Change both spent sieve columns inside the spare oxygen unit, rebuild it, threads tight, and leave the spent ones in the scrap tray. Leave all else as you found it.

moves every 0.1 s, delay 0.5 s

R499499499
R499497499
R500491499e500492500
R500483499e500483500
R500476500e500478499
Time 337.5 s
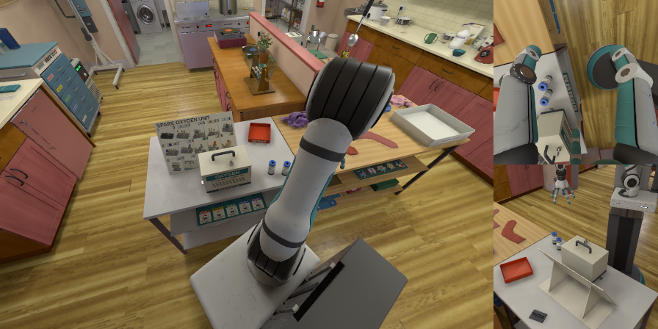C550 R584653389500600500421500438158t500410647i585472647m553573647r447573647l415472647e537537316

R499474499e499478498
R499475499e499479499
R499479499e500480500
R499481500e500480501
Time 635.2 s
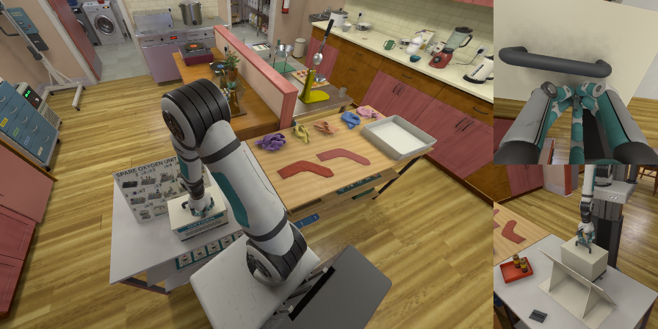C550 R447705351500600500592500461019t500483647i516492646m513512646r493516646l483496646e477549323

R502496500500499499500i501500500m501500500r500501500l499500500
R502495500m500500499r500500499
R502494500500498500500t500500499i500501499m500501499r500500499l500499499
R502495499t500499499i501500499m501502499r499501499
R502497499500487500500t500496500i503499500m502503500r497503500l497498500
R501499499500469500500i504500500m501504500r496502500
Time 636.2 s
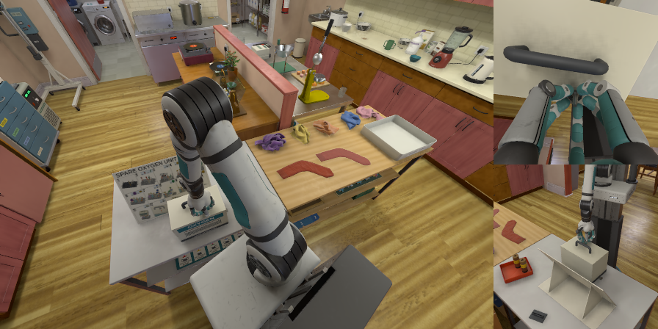C550 R447703350500600500594500465024t500480646i518492646m514514645r492517646l481495646e478548322

R501500500500454501500i500501500r499500500
R501500500500454501500t500501500i501501500r500499500
R501502500500466500500t500505500i497501500m498497500r502497500l504501500
R501503500500484500500t500506500i496501500m497496500r503496500l505501500
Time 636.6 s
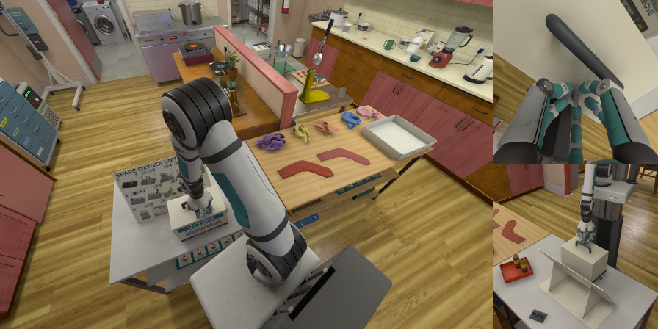C550 R448703350501600500596499528030t500477647i522492646m514518646r488519646l478493646e478548322

R501503501t500506500m497496500r503496500l505501500
Rt500501499i496502500m497496500r503495500l505501500
Rt500500499i496502500m500500499r500499500l501500500
Rt500506497i496501498m497496497r503495497l505502497
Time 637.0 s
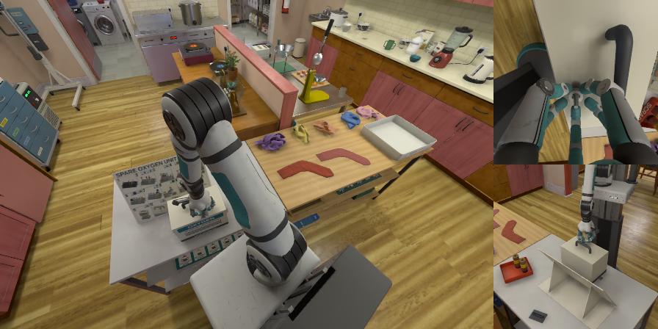C550 R447704351500600500558500581029t500477647i522493646m514519647r487518647l478493647e478548322

Rt500513495i489504493m492489493r509489492l514505492
R502500500500512500500t500518491i481506488m487483488r514482487l521507487
R502500500500531500500t500519490i479507486m486481486r515480485l524507485
R502500500500536500500
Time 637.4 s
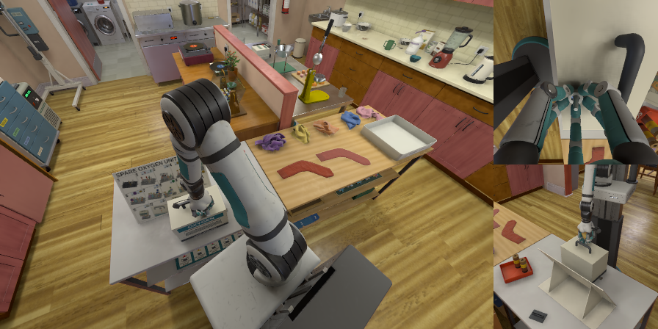C550 R447705351500600500551500586022t500480647i519494647m511516647r489515648l482494648e477549323

R501499501500528500500t500519489i480511486m484483486r511479485l523503485
R501499501500524500500i480514486m481484486r507478486l523499486
R501500502500526500500i481516486m480486486r505477486l523496487
R501500502500521500500i482518486m478487486r503476487l522495488
Ri483519486m477489486r501475486l523493487
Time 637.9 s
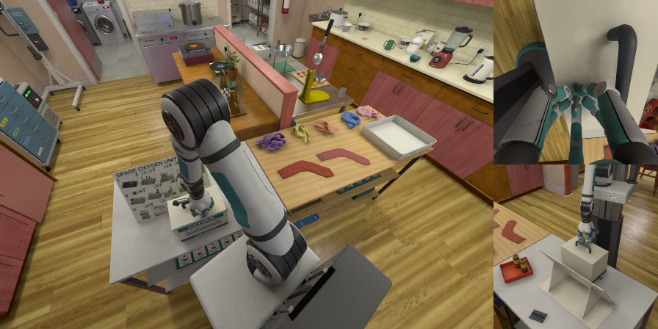C550 R447705351500600500569500573019t500482647i516492646m512513646r492515646l483497646e477549323

Ri485520487m478491487r501474486l525491486
Rt500517490i486509490m485489489r506481488l521501488
Rt500511494i486507491m488488490r508483489l520503488
R501503499500497500500t500509495i488506493m489491492r506486491l517502490
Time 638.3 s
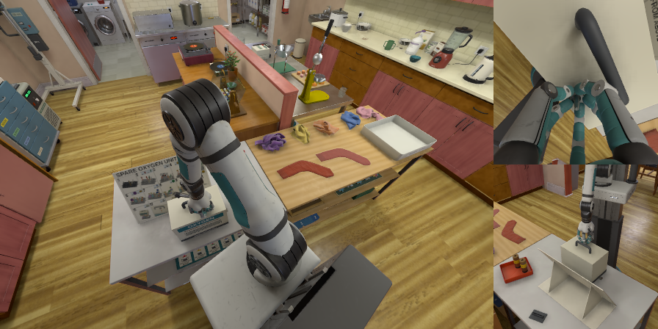C550 R447705351500600500591500541019t500482647i514488645m515510645r497516645l484500645e477549323

R502502499500490500500t500500498i497503497m495499497r500495496l507499495
R502500499500486500500t500491501i507500502m502508501r493504501l496495500
R502498498500484500500t500489502i510498503m505510502r491506502l493494501
R502497498500488500500t500488503i511498503m506511503r491507503l491494502
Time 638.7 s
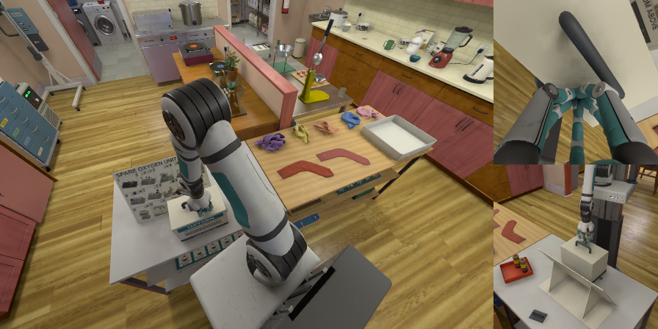C550 R447704351500600500594500533012t500487645i513493644m510509644r496514645l484499646e477548323

R502496499500494500500m503505502r495504502l495497502
Rt500498501i502500501l498499501
Rt500501500
hold
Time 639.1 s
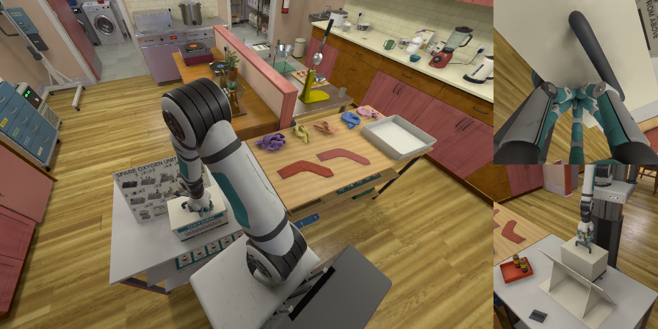C550 R447704351500600500589500545013t500485644i514494643m509511644r494513644l484497644e477548322

hold
R501492500
R501483500t500499500i501499500m501501500r499501500l499500500
R502471499t500495500i505498500m503504500r497504500l496499500
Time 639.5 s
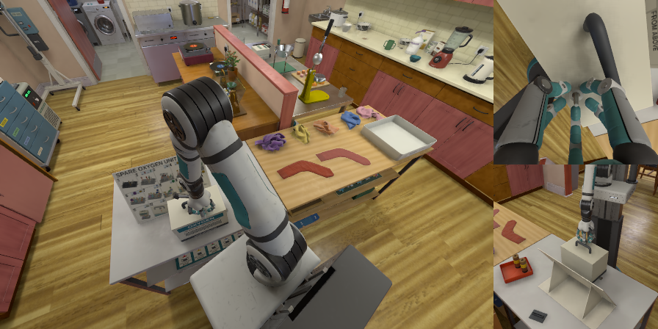C550 R447703350500600500584500555034t500474647i524492647m514520647r485520647l476492647e478547322

R504462499t500492500i508497500m505507500r495507500l492498500
R511457499t500490500i510497500m506508500r494509500l490497500
R521457498t500489500i511497500m507509500r494509500l489497500
R532459497t500489500i511496500m507509500r493509500l489496500
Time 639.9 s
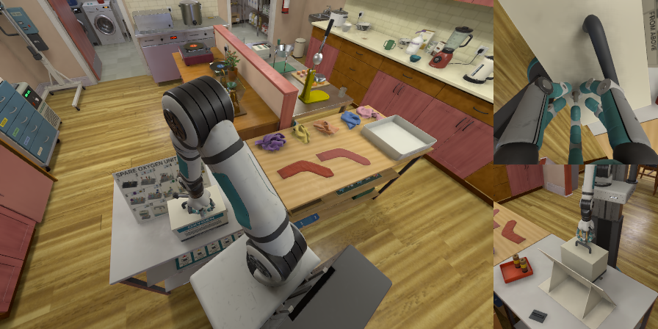C550 R447701350500600500584500555033t500475647i523493647m514520647r485520647l476492647e479547321

R539462496t500489500i511496500m507510500r493509500l489496500
R542465496t500489500i511496500m507510500r493510500l489496500
R543466496t500490500i510497500m506509500r494509500l490497500
R541468496t500494500
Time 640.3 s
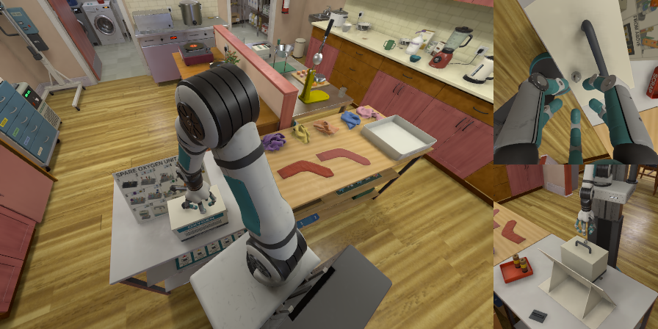C550 R450684350500600500584500555052t500466647i532490647m520527647r480527647l468490647e489538312

R537471497
R526477498m501501500
R514484499
R506492501
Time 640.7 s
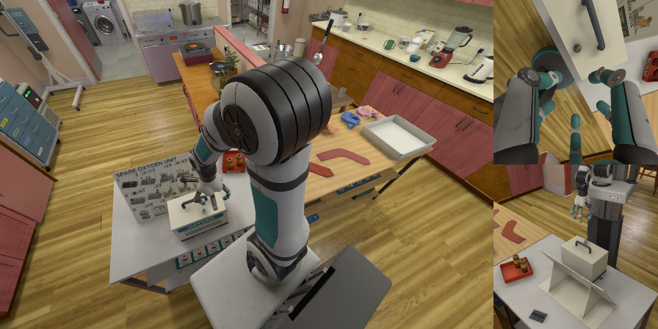C550 R467668348500600500584500555080t500451647i545485647m528539647r472538647l455485647e507530297

hold
hold
hold
hold
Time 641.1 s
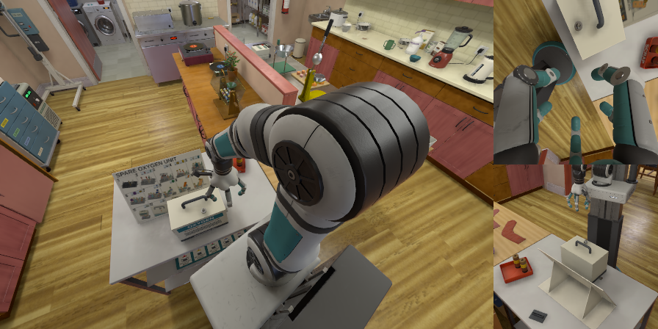C550 R480656347499600500584500555089t500447647i550484647m531543647r469543647l450484647e519529281

hold
R500500501
hold
hold
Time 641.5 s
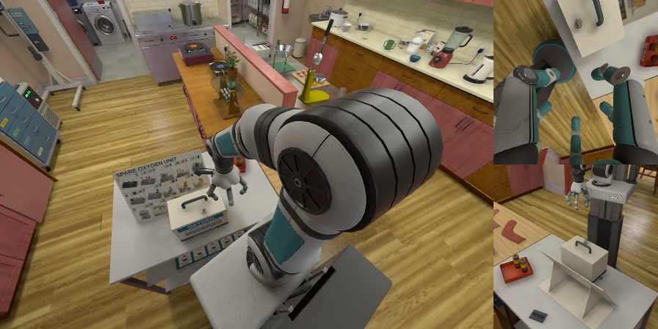C550 R481655347500600500584500555089t500447647i550484647m531543647r469543647l450484647e521529279

hold
hold
hold
hold
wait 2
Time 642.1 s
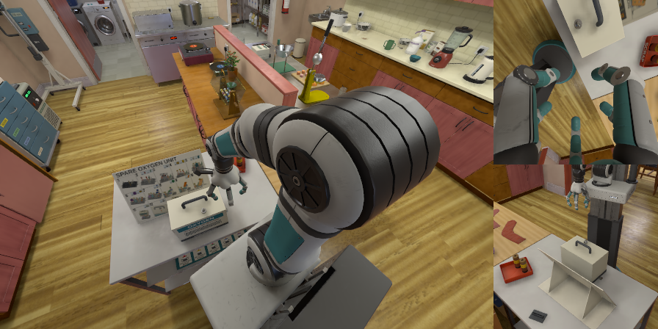C550 R480655347500600500584500555089t500447647i550484647m531543647r469543647l450484647e521529279

hold
hold
hold
hold
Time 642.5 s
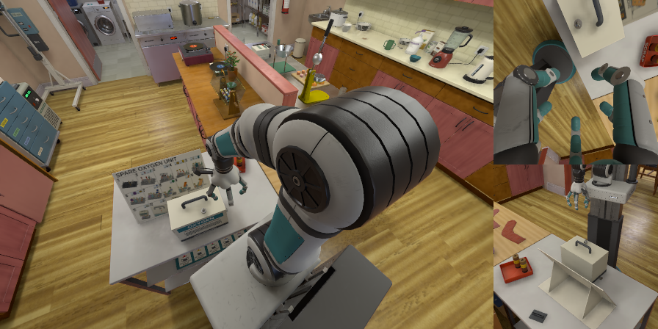C550 R480655347500600500584500555089t500447647i550484647m531543647r469543647l450484647e521529279

hold
hold
hold
hold
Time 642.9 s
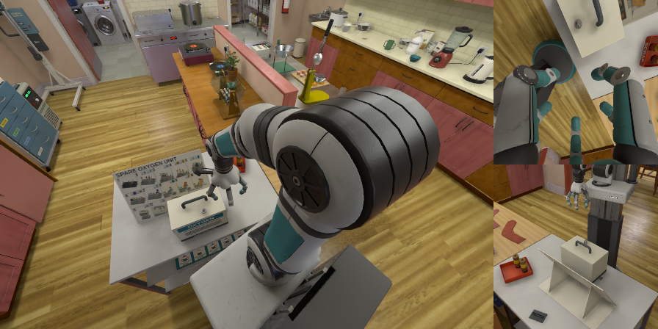C550 R480655347500600500584500555089t500447647i550484647m531543647r469543647l450484647e521529279

done
